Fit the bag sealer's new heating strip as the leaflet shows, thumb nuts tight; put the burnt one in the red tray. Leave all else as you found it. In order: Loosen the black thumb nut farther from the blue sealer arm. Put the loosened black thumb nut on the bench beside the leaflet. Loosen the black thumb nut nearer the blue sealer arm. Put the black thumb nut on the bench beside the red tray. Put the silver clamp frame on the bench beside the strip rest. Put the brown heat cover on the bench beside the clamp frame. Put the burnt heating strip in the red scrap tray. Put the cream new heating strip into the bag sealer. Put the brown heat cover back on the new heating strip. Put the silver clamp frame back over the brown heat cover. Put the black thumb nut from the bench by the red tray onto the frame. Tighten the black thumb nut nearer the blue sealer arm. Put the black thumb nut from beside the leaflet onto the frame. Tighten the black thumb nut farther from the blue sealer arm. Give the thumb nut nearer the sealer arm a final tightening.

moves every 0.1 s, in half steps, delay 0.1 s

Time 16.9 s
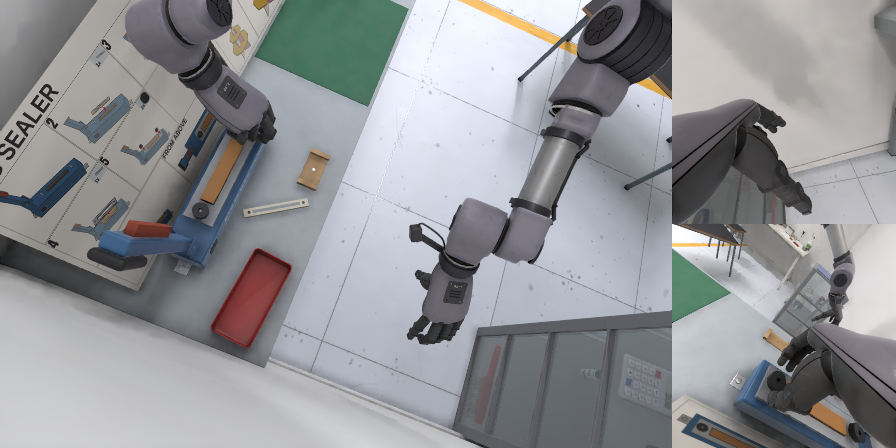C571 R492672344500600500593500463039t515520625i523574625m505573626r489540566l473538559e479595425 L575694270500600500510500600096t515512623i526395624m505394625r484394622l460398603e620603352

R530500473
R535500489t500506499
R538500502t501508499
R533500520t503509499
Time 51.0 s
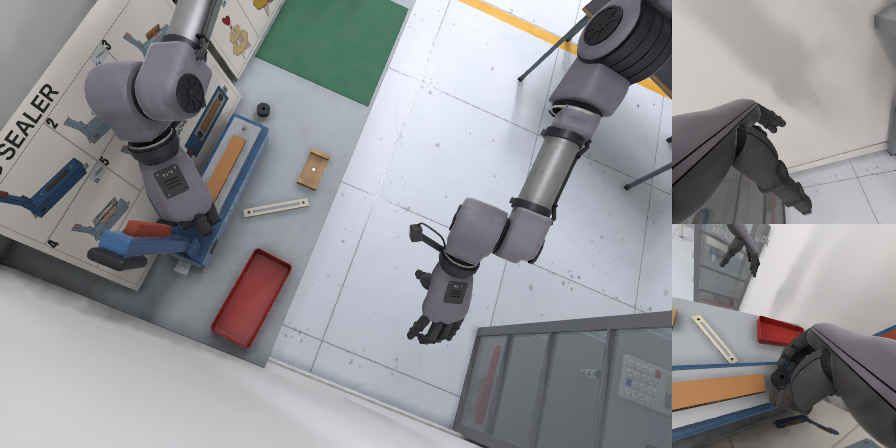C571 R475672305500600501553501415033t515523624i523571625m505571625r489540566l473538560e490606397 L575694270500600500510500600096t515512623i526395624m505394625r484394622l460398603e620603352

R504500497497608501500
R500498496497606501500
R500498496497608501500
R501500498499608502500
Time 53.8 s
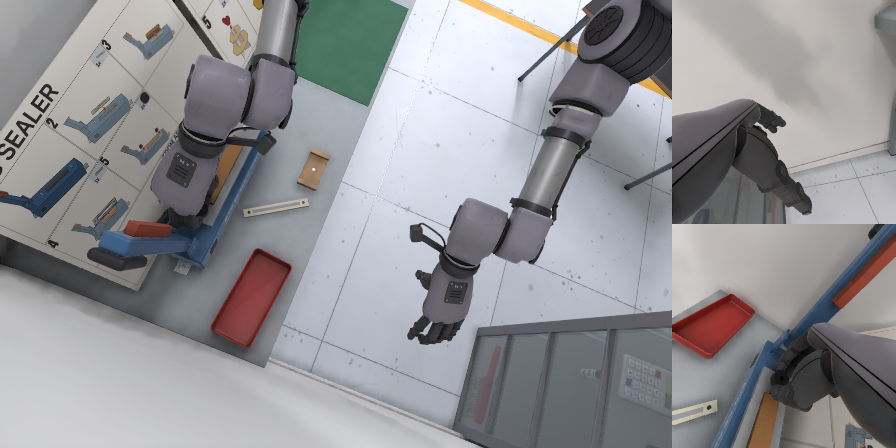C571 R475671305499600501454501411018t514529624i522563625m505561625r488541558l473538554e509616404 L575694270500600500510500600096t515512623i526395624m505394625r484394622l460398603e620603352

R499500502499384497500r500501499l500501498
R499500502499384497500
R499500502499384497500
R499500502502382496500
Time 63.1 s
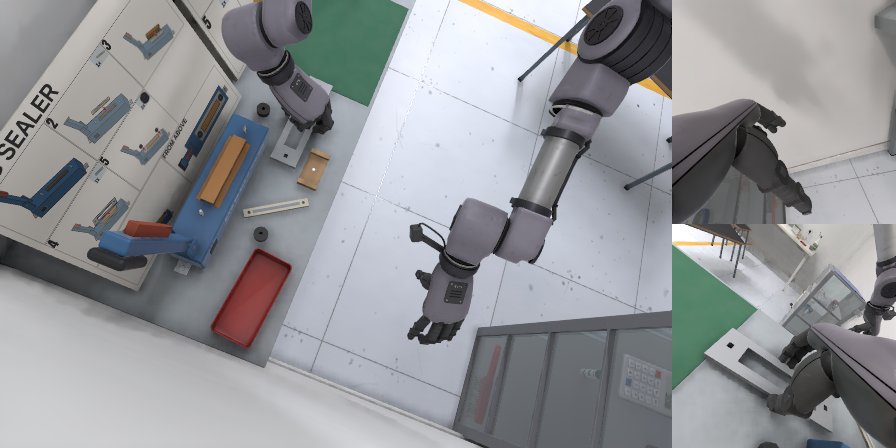C571 R518689361499600500593500463047t515516624i523578625m505578625r488543556l472540551e506608440 L575694270500600500510500600096t515512623i526395624m505394625r484394622l460398603e620603352

R500502500r500499500
Ri500501500m500501500
Rt500500499i500501500m500501500
Rt500498500i500503500m500503500
Rt500493500i501508500m500508500r500499503l500499502
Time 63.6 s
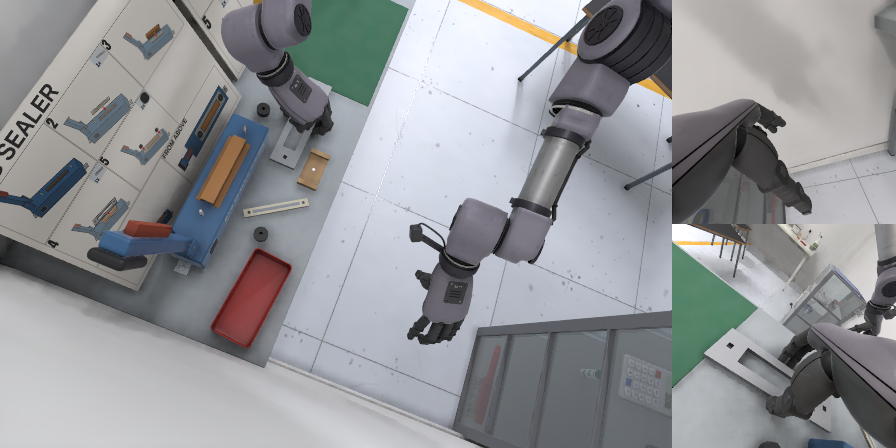C571 R518690361499600499593500463051t515513624i523579625m505580625r488542556l472540551e506608439 L575694270500600500510500600096t515512623i526395624m505394625r484394622l460398603e620603352

Ri501509500m500509500r500499505l501498505
Rt500496500i501508499m500508499r500499505l501498506
Ri500501500r500499506l500499505
R500498500t500503500i500498500m500499500r500499505l500500505
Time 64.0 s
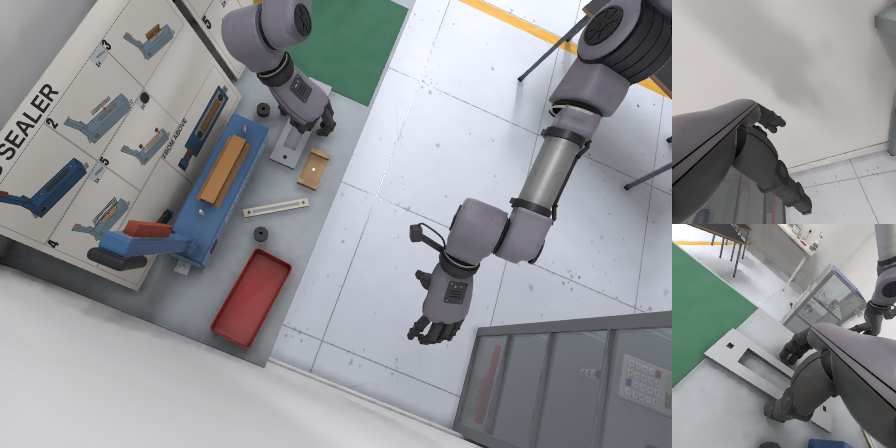C571 R518690361499600499593500463066t515507624i524589625m505589625r489541561l473538556e507608439 L575694270500600500510500600096t515512623i526395624m505394625r484394622l460398603e620603352

R500480500t500507500i499494500m500493500l500500503
R496458498497500501500t500510500i499492500m500489501r500500502
R486430488486500509500t500511500i499490500m500488500
R474414477474500518500t500503500i499489500m500489500
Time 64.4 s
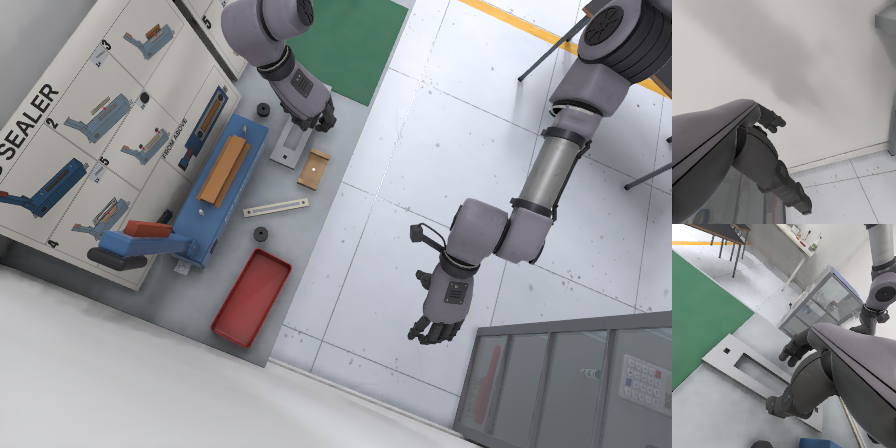C571 R517684361499600498593501463052t515515624i524582625m505581625r489540566l473538559e504606441 L575694270500600500510500600096t515512623i526395624m505394625r484394622l460398603e620603352

R456414459462498525500t500502500i500495500m500496500
R438428442455498528500t500502500i500496500m500497500
R422448424463498523500
R416466416476500515500t501501500
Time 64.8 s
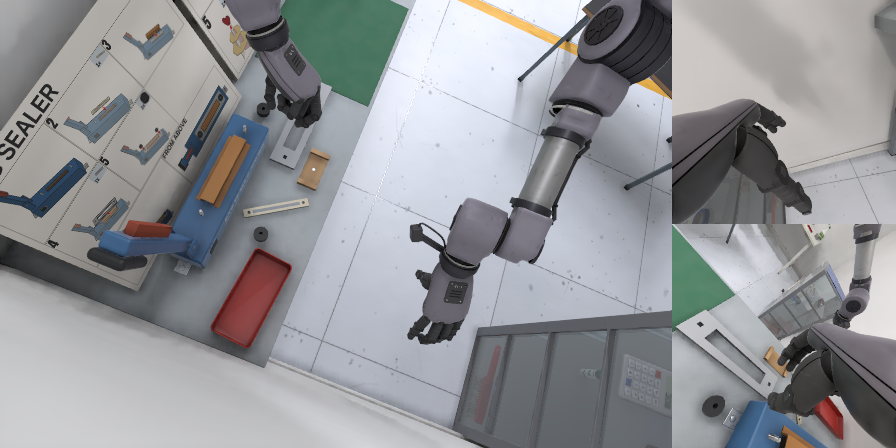C571 R509669352484596476593507463041t515518624i523574625m505574625r489540566l473538559e492596447 L575694270500600500510500600096t515512623i526395624m505394625r484394622l460398603e620603352

R412484410489500508500t501508499i500495499m500495499r500500498l500500499
R414498415t501500500i500499500m500500501r500501500l500500501
R432510432t500508499i500496500m500497500r500500499l500500499
R457518457t499498501i500502501m500502501r500500501l500500501
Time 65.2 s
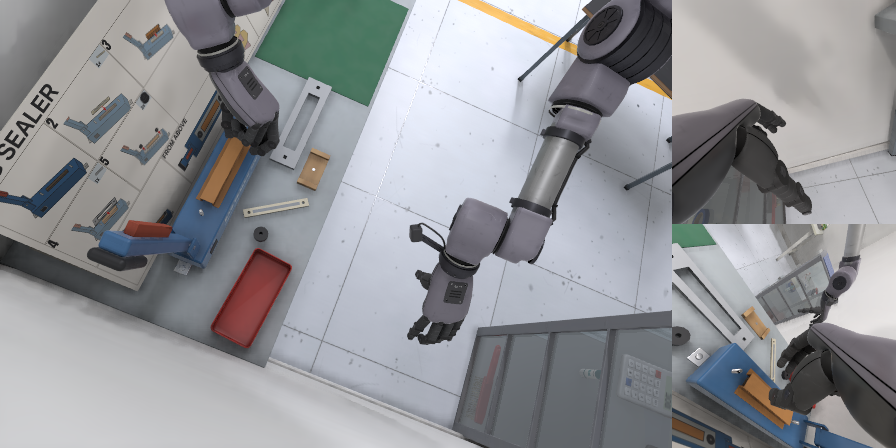C571 R489665333477591466592509463033t516523624i523570625m505571625r489540565l473538559e481593435 L575694270500600500510500600096t515512623i526395624m505394625r484394622l460398603e620603352

R483516482i500502500m500501500
hold
Rt500498500
hold
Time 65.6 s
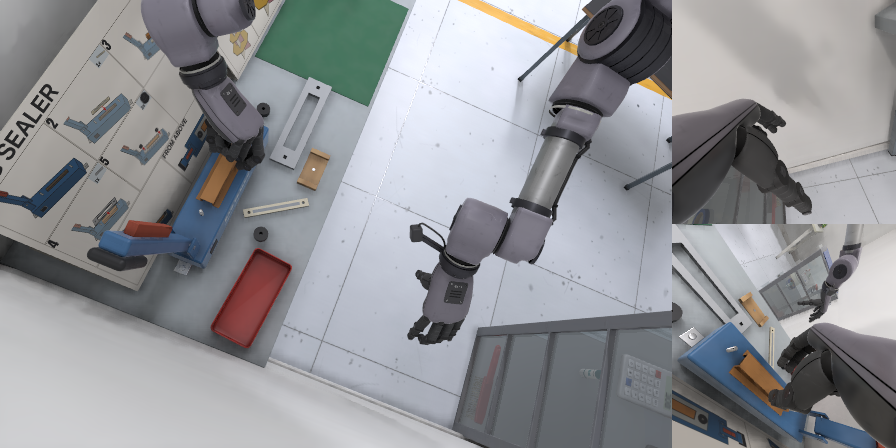C571 R485667329477591466592509463035t515522625i523572625m505572626r489540566l473538560e481596429 L575694270500600500510500600096t515512623i526395624m505394625r484394622l460398603e620603352

R498500499503500499500
R493500492514500491500
R488504484527500483500
R482514479542500473500
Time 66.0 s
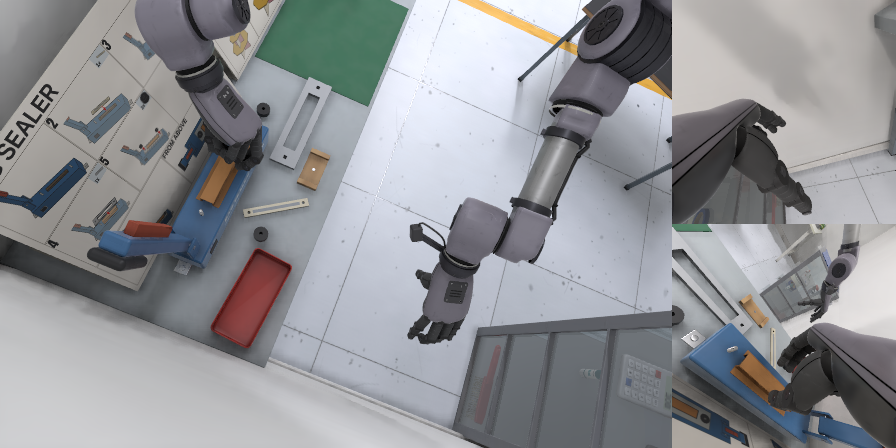C571 R485667329479593470593509463036t515521625i523572625m505572625r489540566l473538560e481596427 L575694271500600500510500600096t515512623i526395624m505394625r484394622l460398603e620603352

R485526478549500467500t500503500i500499500m500498500
R492532485537500474500t500506500i500496500m500495500
R499534493520500488500m500495500
R501526503508500498500t500505500i500496500m500494500
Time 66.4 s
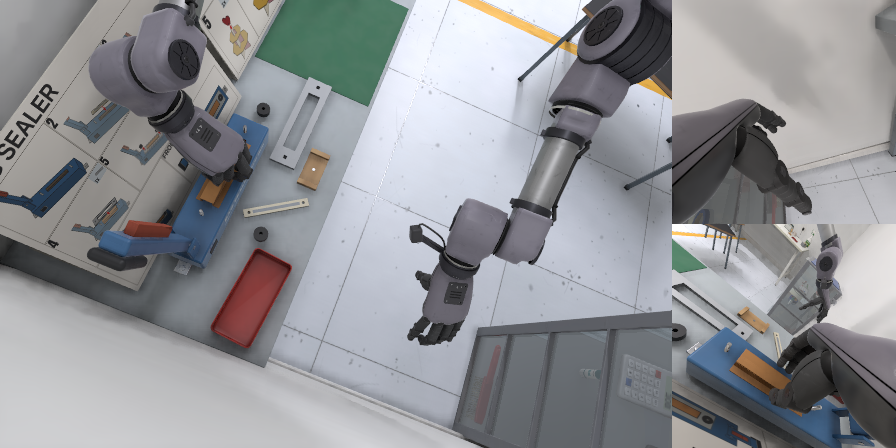C571 R482673326499600498593500465030t515525625i523570625m505569626r489540566l473538560e484602407 L575694270500600500510500600096t515512623i526395624m505394625r484394622l460398603e620603352

R502510501503500499500t500505500i500496500m500494500
Rt500505500i500496500m500494500
Rt500500499i500496500m500499500
Rt500499499i500496500
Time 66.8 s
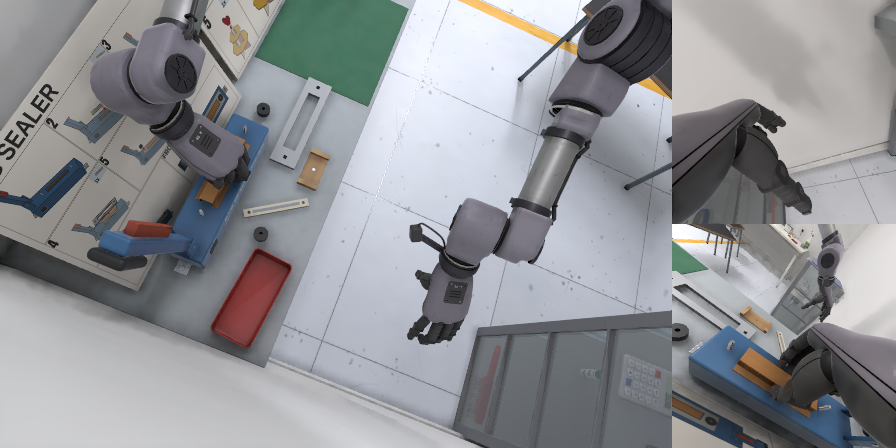C571 R483675326500600500594500465022t515528625i522565625m505564626r489540566l473538560e486604403 L575694270500600500510500600096t515512623i526395624m505394625r484394622l460398603e620603352

Ri500498500
Rt501508499m500496499l500500499
Rt501515497i500498499m500493498r500500497l500500497
Rt502518496i500495498m500492497
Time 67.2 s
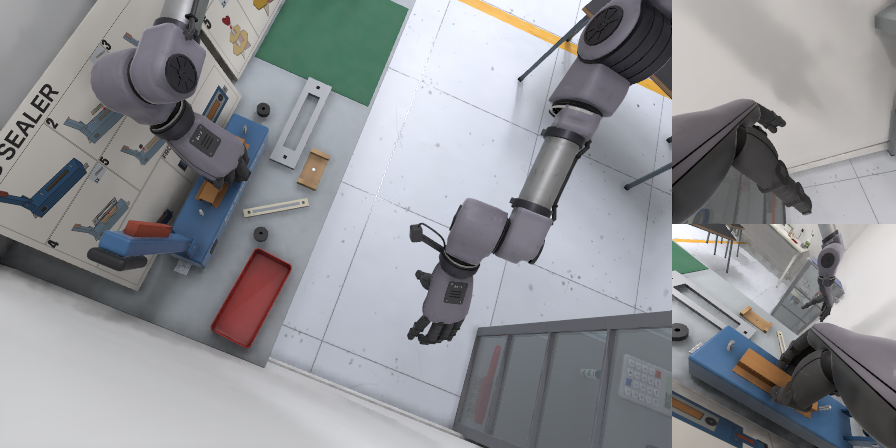C571 R483675326500600500593500464022t515527624i522564625m505564626r489540566l473538560e487604403 L575694270500600500510500600096t515512623i526395624m505394625r484394622l460398603e620603352

R500494500i500494498m500492497r500500497
R500488500t501515496r500500497l500500498
R500480500t501514496m500491497l500500498
R501474503r500500497l500500498
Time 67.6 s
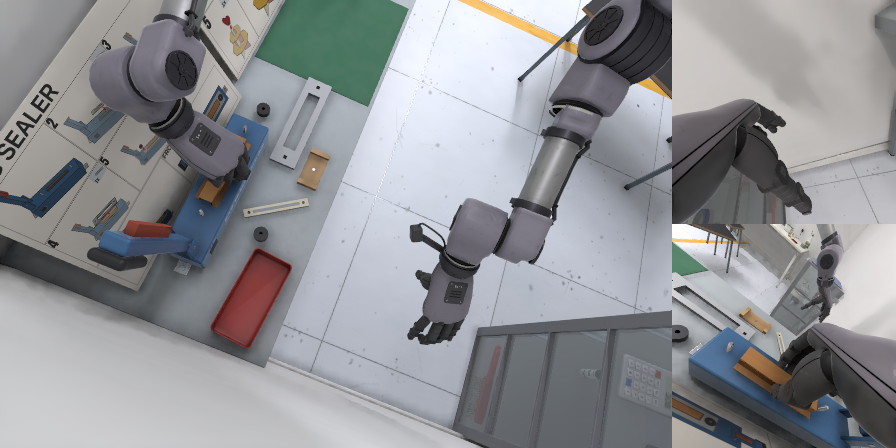C571 R483674326500600500594500465019t515530624i522565625m505564626r489540562l473538556e486604404 L575694270500600500510500600096t515512623i526395624m505394625r484394622l460398603e620603352

R508468511r500500497l500500498
R520466522
R547474548r500501497l500501498
R573482571
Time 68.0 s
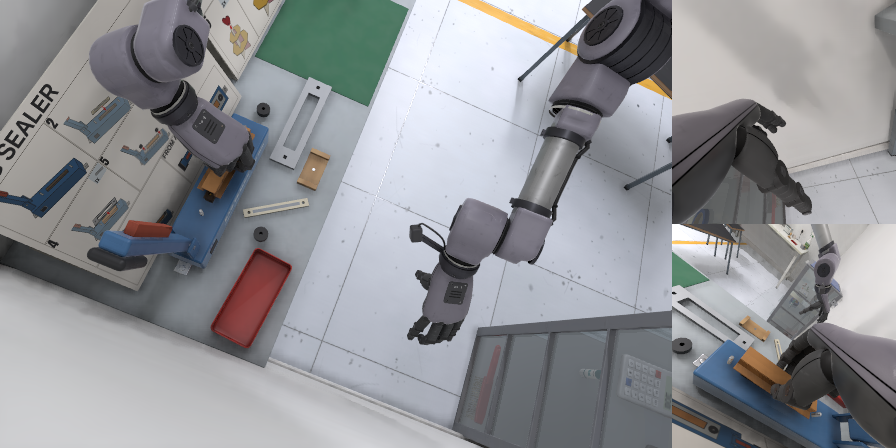C571 R485667329500600500593500464019t515530624i522564625m505564626r489540558l473538554e482601409 L575694270500600500510500600096t515512623i526395624m505394625r484394622l460398603e620603352

R585496586
R587508587r500501499l500501498
R584520586
R583532583
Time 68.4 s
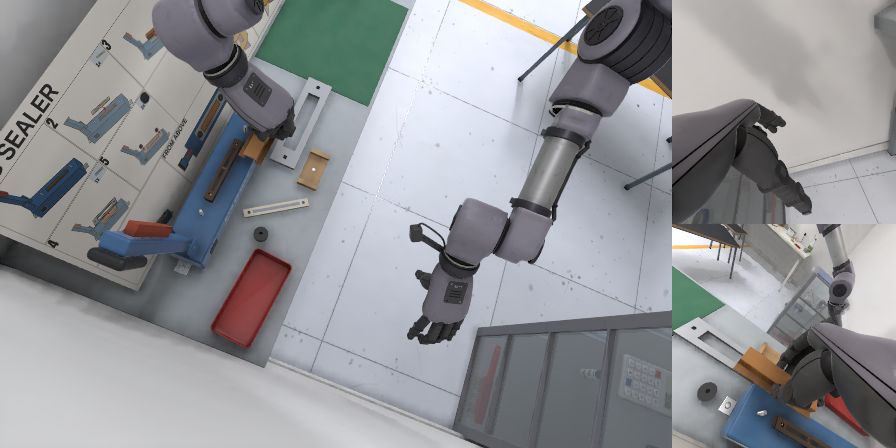C571 R503667346499600500593501464019t515530624i522564625m505564626r488542556l473539552e482597427 L575694270500600500510500600096t515512623i526395624m505394625r484394622l460398603e620603352

R572550573
R564564564
R540564540
R518552517
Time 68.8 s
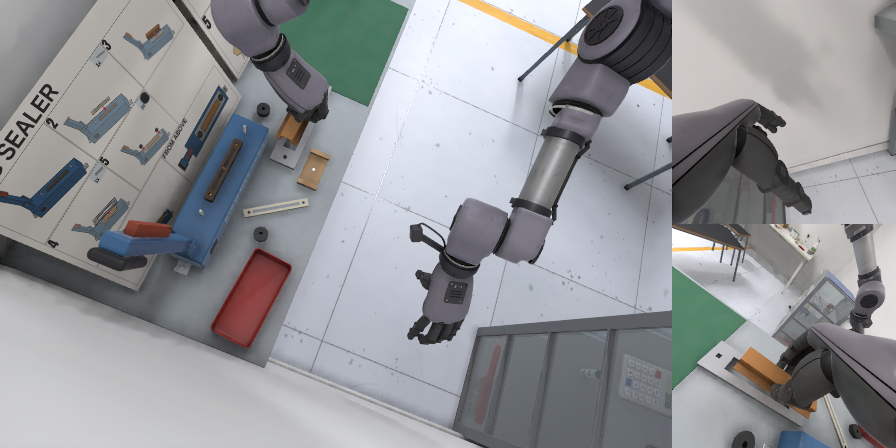C571 R517678360500600500593500464019t515530624i522564625m505564626r488542556l472539551e496602441 L575694270500600500510500600096t515512623i526395624m505394625r484394622l460398603e620603352

R503528504
R500510500
hold
hold
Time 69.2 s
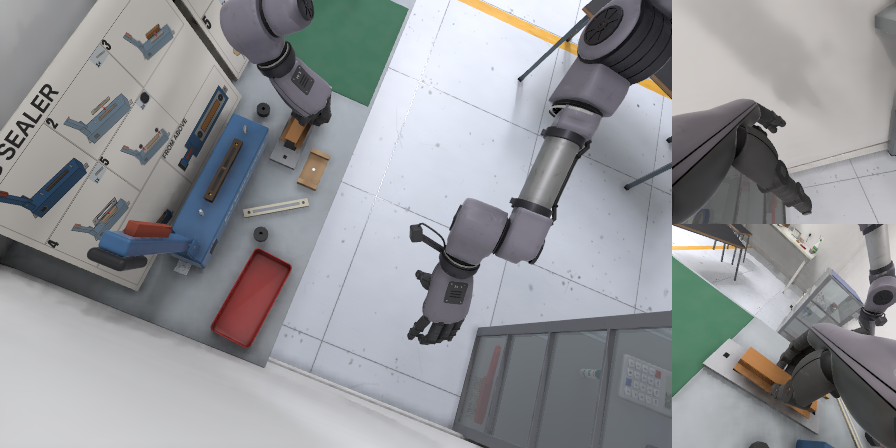C571 R518683361500600500593500464019t515530624i522564625m505564626r488542556l472539551e503605441 L575694270500600500510500600096t515512623i526395624m505394625r484394622l460398603e620603352

hold
R500500500
R500504500500498500500
R497510501501496498500
R497514501501494498500
R497514501
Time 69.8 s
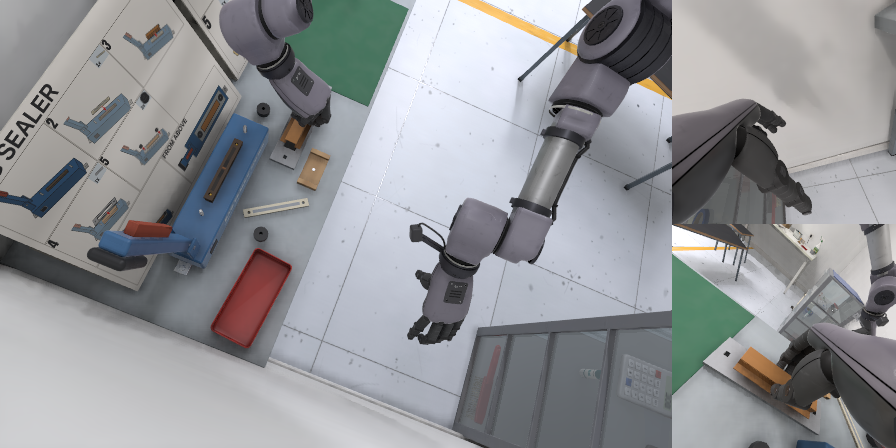C571 R518683361500600500594500465019t515530624i522564625m505564626r488542556l472539551e503606440 L575694270500600500510500600096t515512623i526395624m505394625r484394622l460398603e620603352

R500514500t500507498i500497499m500496498
R500512500t501500500i500499500m500499500
R501508498t500499500i500501500m500501500
hold
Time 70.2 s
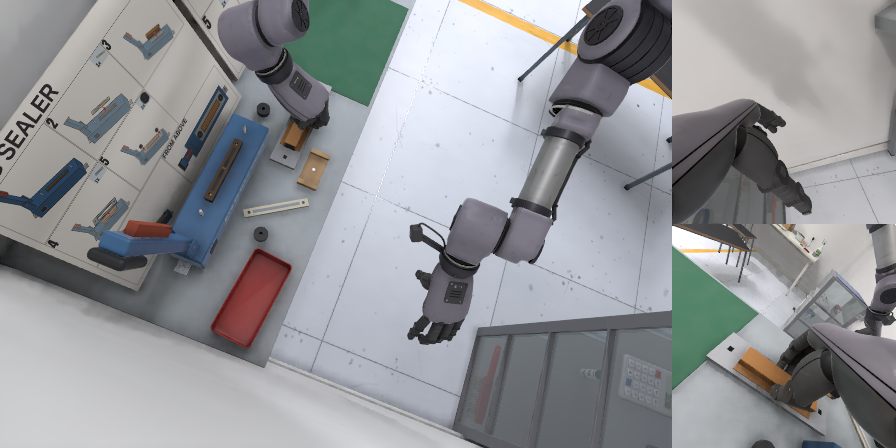C571 R518687361501600500595499467021t515529624i522565625m505564626r488542556l472539551e504607439 L575694270500600500510500600096t515512623i526395624m505394625r484394622l460398603e620603352

Rt499500500i500502500m500502500
Rt500499500i500502500m500502500
Rt500495500i500505500m500507500
Rt500492499i501508500m500511500r500499505l500499504
Rt500494500i501510500m500511500r500498506
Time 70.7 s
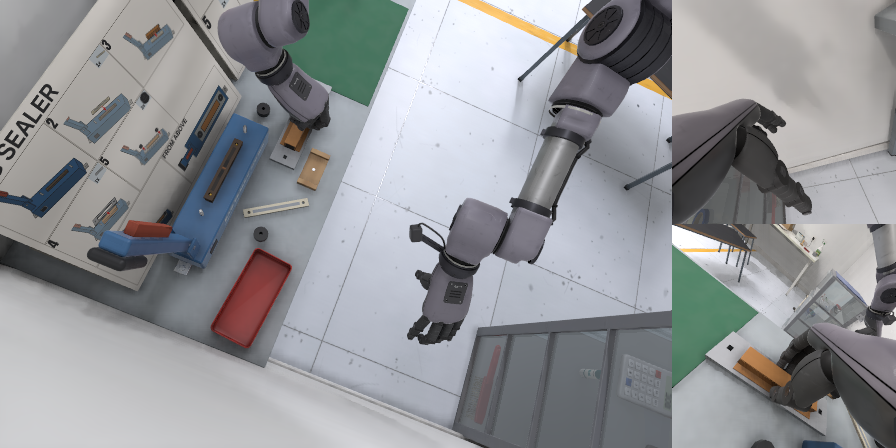C571 R518687361501600500595499467028t515525625i522568625m505568625r488542556l472539551e504607439 L575694270500600500510500600096t515512623i526395624m505394625r484394622l460398603e620603352

Rt500497500i500505500m500508500r500499508l500499505
Ri500499500m500499500l500499505
R499488502t500505500i500496500m500496500r500500504
R500468500i500496500m500495500
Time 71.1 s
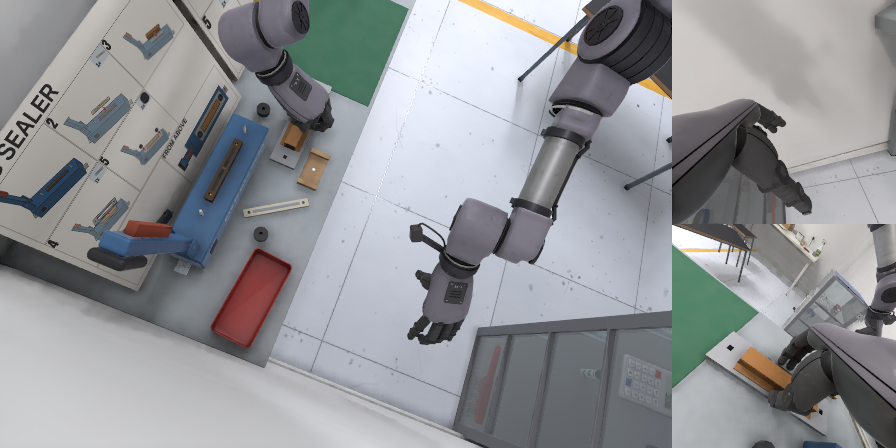C571 R518687361501600500595499467039t515521624i523574625m505575625r489540565l473538558e505607439 L575694270500600500510500600096t515512623i526395624m505394625r484394622l460398603e620603352

R489444494491502509500t500504500i500496500m500495500l500500501
R471420482471502521500i500499500m500499500
R452414467457502529500t500506499i500498500m500497499r500500499l500500499
R431428447451500533500t499500500m500498500r500500501l500500501
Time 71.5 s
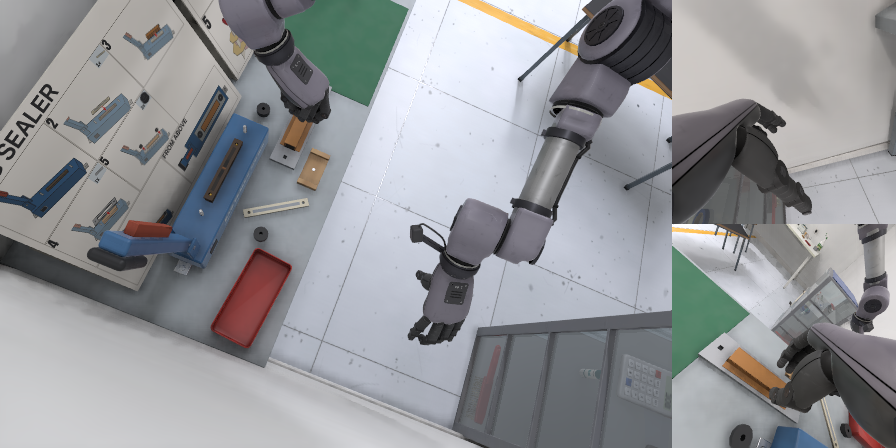C571 R514674358491599488594504466030t515525624i523570625m505571625r489540566l473537559e498601444 L575694270500600500510500600096t515512623i526395624m505394625r484394622l460398603e620603352

R415454430454500527500t500503499m500498500r500500499l500501500
R404476421463500519500t500497500r500500501l500500501
R410498431474500511500
R433512448483502507500
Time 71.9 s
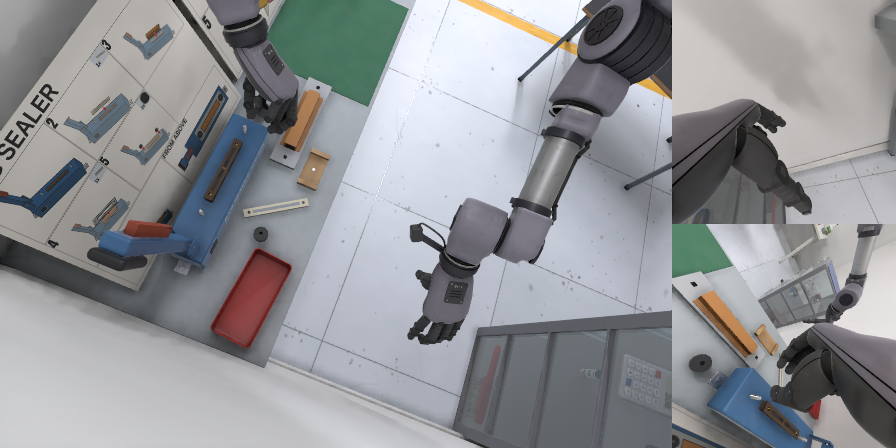C571 R498666346476590463593510464026t515528624i522569625m505569625r489540566l473538559e483590445 L575694270500600500510500600096t515512623i526395624m505394625r484394622l460398603e620603352

R461518470488502505500
R486510488
hold
hold
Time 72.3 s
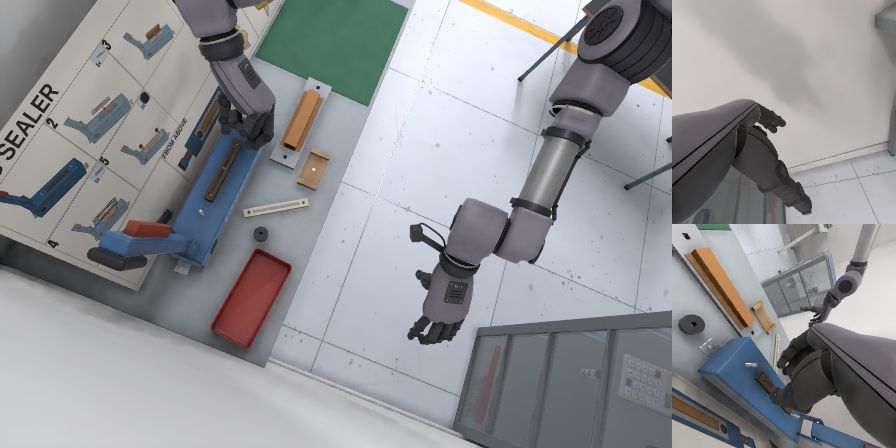C571 R489668338473586456592510462028t515525624i522569625m505569625r489540567l473538560e481590440 L575694270500600500510500600096t515512623i526395624m505394625r484394622l460398603e620603352

hold
R493502492514500491500
R487502482528500481500
R479510471540500472500
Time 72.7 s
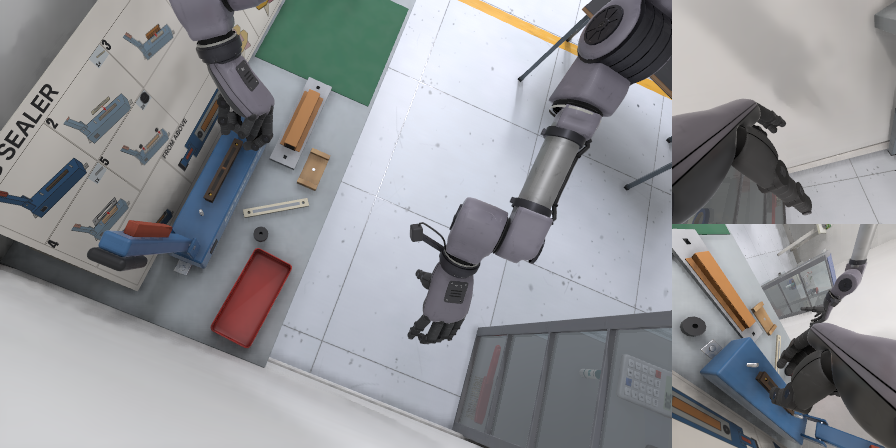C571 R488668338476589461592509463028t515525624i522569625m505569625r489540567l473538560e480591439 L575694271500600500510500600096t515512623i526395624m505394625r484394622l460398603e620603352

R480522474547500466500i500499500m500499500
R492530482535500473500t500504500i500496500m500496500
R500532491518500487500m500496500
R502526501i500496500m500496500
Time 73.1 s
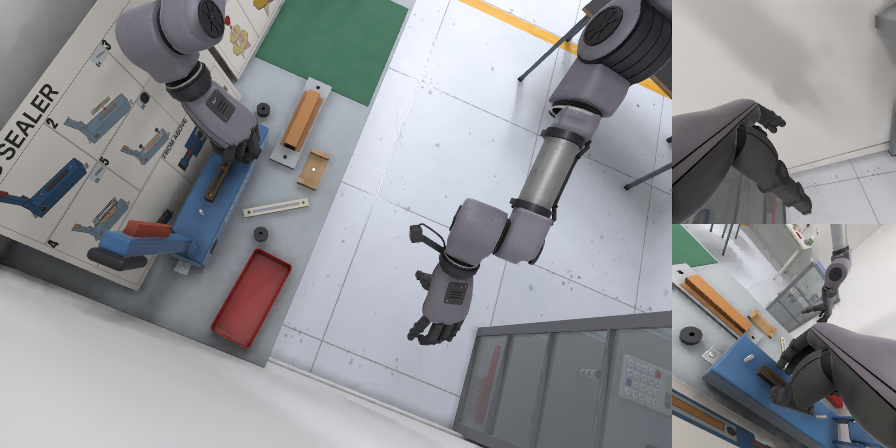C571 R486673334494599485593500464025t515527624i522567625m505566625r489540567l473538560e480597422 L575694270500600500510500600096t515512623i526395624m505394625r484394622l460398603e620603352

Rt500503500i500496500m500496500
R498500499500500500500t500503500i500496500m500496500
Ri500496500m500495500
Rt500503500i500496500m500495500
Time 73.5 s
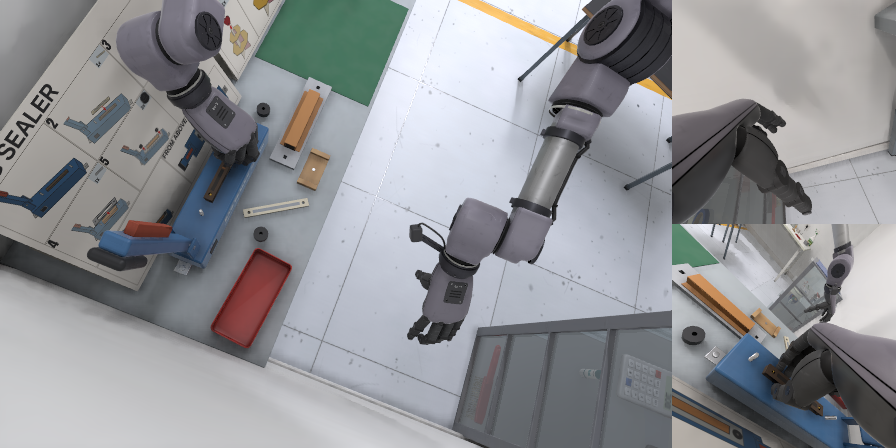C571 R486675334495599487593500464016t515531624i522562625m505562625r489540567l473538560e483600420 L575694270500600500510500600096t515512623i526395624m505394625r484394622l460398603e620603352

Rt500503500i500495500m500501500
Rt500499500i500499500m500499499
Rt500504499i500498499m500497498r500500499l500500499
Rt501508498i500496498m500494498r500500497l500500497
R497496501t501510497i500495498m500494498
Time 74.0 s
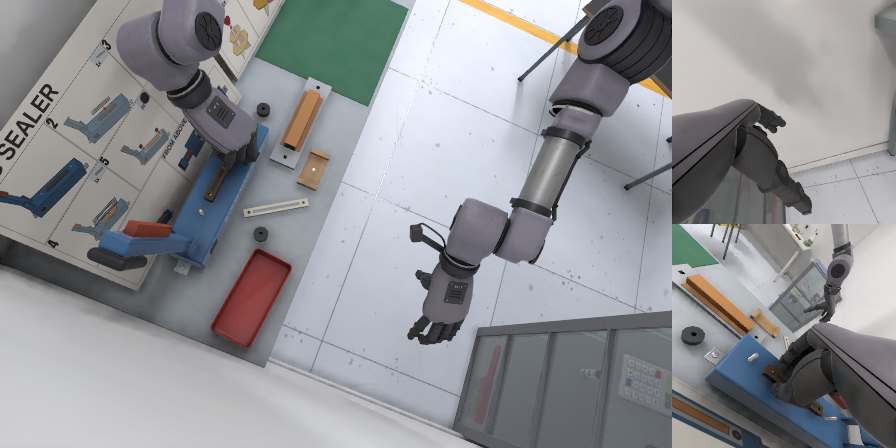C571 R486675334495599487593500464014t515532624i522561626m505561625r489540566l473538560e482600420 L575694270500600500510500600096t515512623i526395624m505394625r484394622l460398603e620603352

R497492501m500494498r500500497
R497486501t501509497i500494498m500493497r500500497l500500498
R501480498r500500497l500500498
R505468487500502500500r500500497l500500498
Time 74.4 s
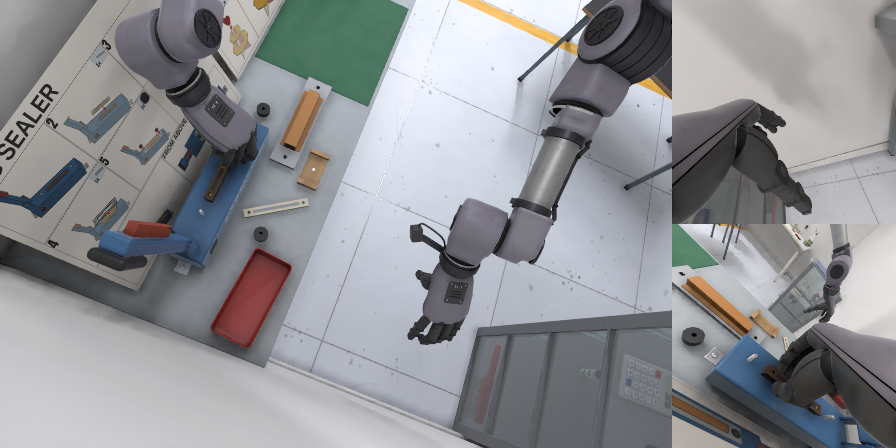C571 R486674334495599487593500464012t515533624i522560625m505560625r489540563l473538557e481599420 L575694270500600500510500600096t515512623i526395624m505394625r484394622l460398603e620603352

R510460469500504500500m500494498r500500497l500500498
R521462432500508500500
R534472398500514500500t501510497r500501497l500501498
R542488379500516500500
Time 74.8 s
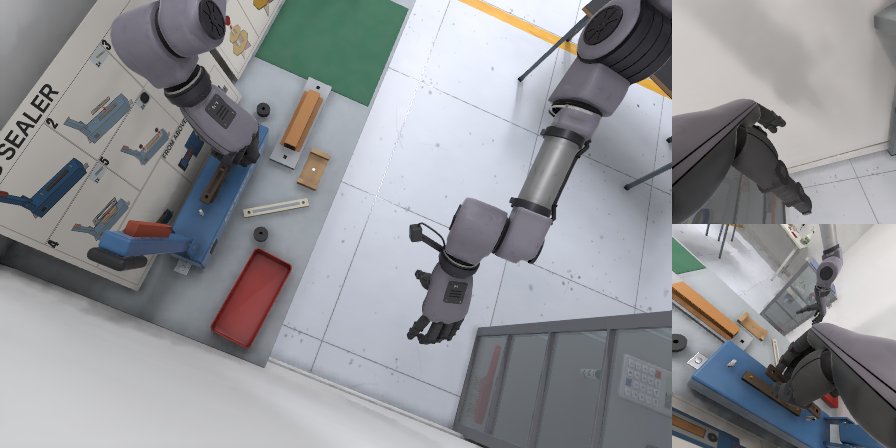C571 R487667328494599487592500462012t515532624i522559625m505559625r489540559l473538554e481599417 L575694271500600500510500600096t515512623i526395624m505394625r484394622l460398603e620603352

R542500375500516500500
R539512376500516500500i500495499r500501499l500501498
R540524379500518500500
R537544388499516502500
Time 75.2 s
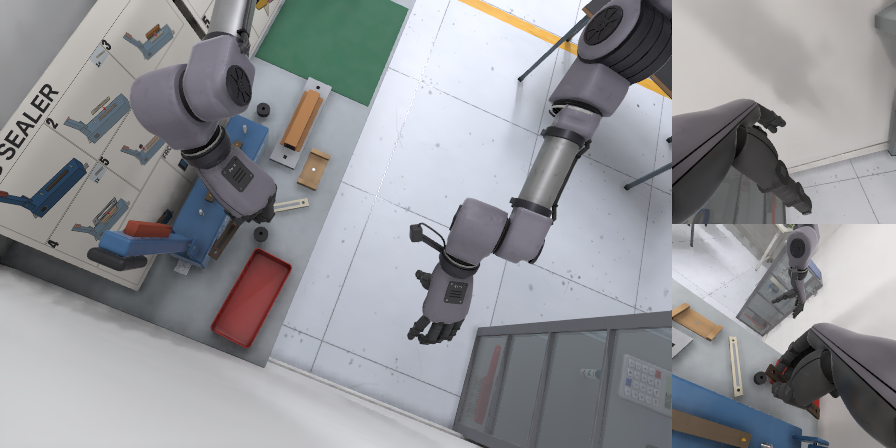C571 R495666303494599488587500451012t515533624i522559625m505559625r488541557l473539552e498610394 L575694270500600500510500600096t515512623i526395624m505394625r484394622l460398603e620603352

R534562403499514502500
R522564437499510502500
R512558470
R501536494
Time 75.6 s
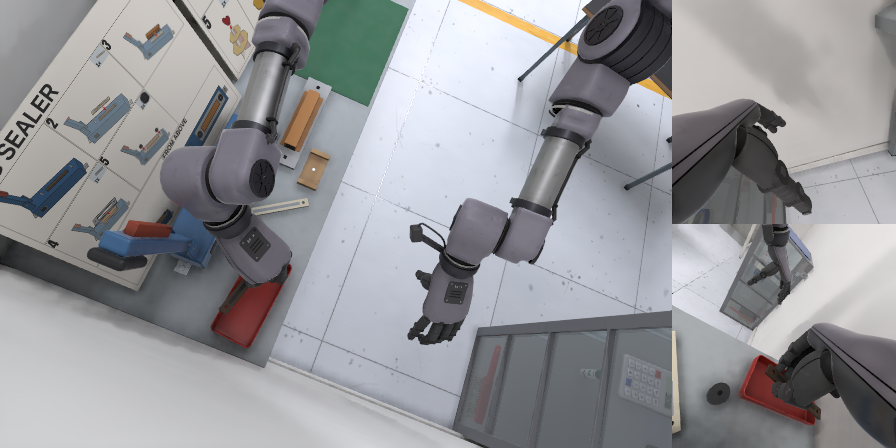C571 R502677283493599489582499443012t515533624i522560625m505559625r488542556l472539551e511609372 L575694270500600500510500600096t515512623i526395624m505394625r484394622l460398603e620603352

hold
hold
hold
R500510500499502502500
